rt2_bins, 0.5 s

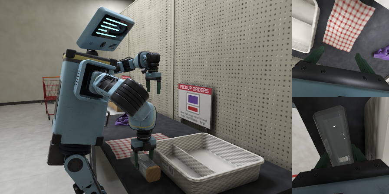R 194 -354 857, -2 2 -100, 100 0 -2, 65. L 409 -25 1149, 1 0 -100, -17 99 0, 99. Base. Camera -167 -1201 1319, 40 90 -16, 91 -41 -1

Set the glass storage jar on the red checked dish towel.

0 127 165 151 136 159 128 132 100 180 84 127 128 193 63 128 128 128
